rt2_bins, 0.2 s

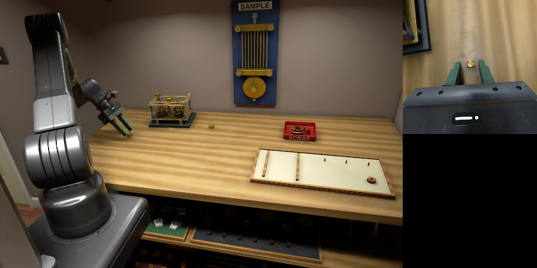R 603 180 32, -1 -58 -82, -100 2 0, 36. Base. Camera -381 -472 592, 84 27 -47, 27 -96 -8

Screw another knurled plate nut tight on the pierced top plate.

0 128 129 126 108 128 128 171 128 128 128
